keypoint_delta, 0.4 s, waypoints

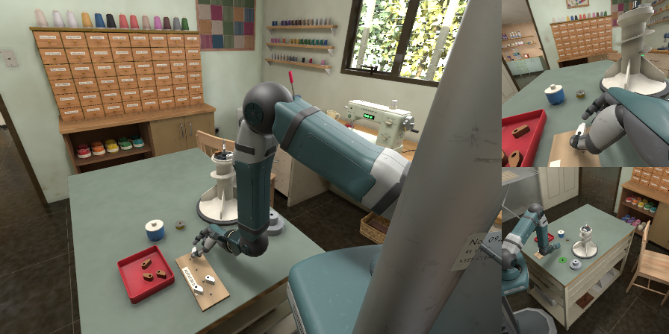R -164 600 589, -76 65 -8, -12 -2 99, 22, tips 15 21 124, 15 72 126, 6 43 74. Base. Camera 635, 1 46 89, 100 -2 0

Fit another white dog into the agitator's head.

R500509499500499496499499505t500500500i501501500m500500500 B500500500
